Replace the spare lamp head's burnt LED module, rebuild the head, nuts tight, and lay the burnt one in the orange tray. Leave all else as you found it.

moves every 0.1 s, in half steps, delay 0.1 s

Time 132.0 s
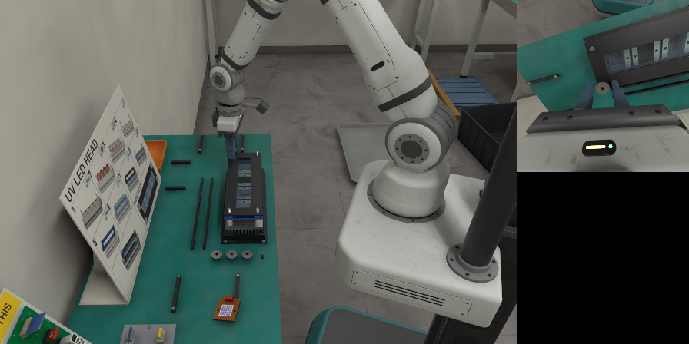C537 R481676503500600500484500401032e526542474

R500500500500624500500
R500500500501622502500
R502500499501622502500
R502498499500622500500
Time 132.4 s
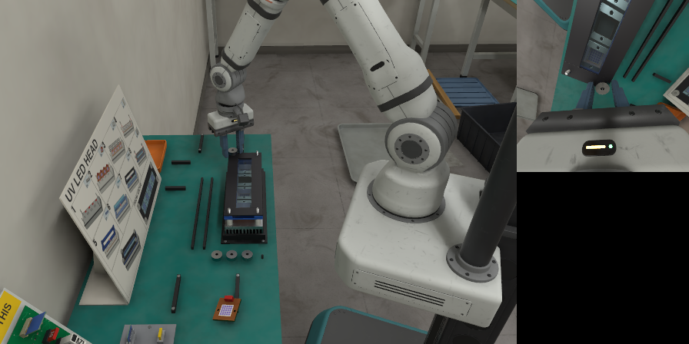C537 R481676503500600501408500461032e526542474

R500500500500622500500
R498500501500624500500
R500500500500624500500
R500498500500622500500
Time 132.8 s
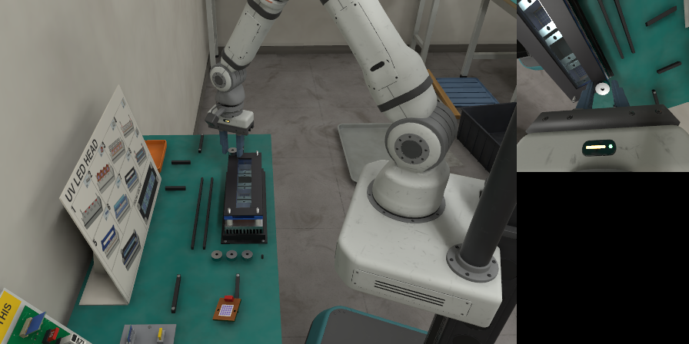C537 R481676503500600500408500538032e526542474

R502500499500620500500
R500500500500606500500
R500500500500586500500
R500498500500550500500
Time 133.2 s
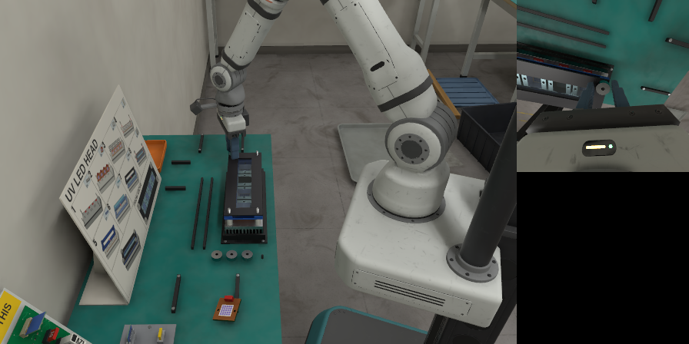C537 R481676503500600500468500595032e526542474

hold
hold
R500500500502500499500
hold
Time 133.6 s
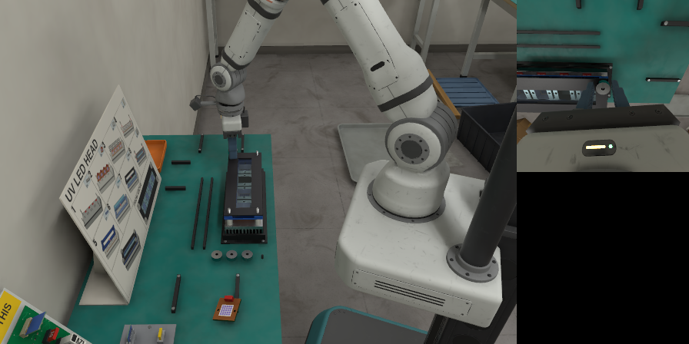C537 R481676503500600500489500599032e526542474

hold
R501500502500482500468
R501500502498460501500
R500500500498426501500
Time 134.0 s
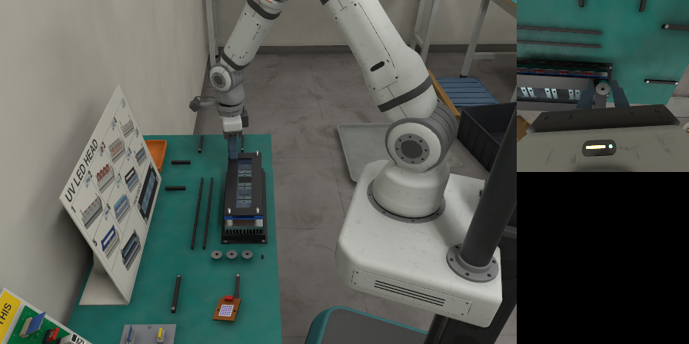C537 R481676503500600500481500598032e526542474

R500500500500398500500
R500498500500382500500
R500498500500378500500
R500498500500376500500
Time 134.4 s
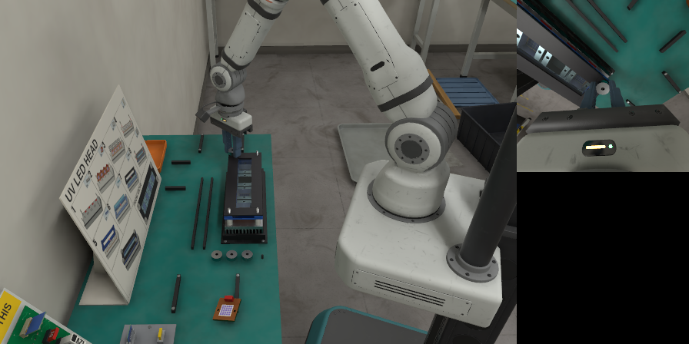C537 R481676503500600500419500559023e526542474

R500500500500376500500
R500500500500378500500
R500498500500378500500
R500498500500376500500
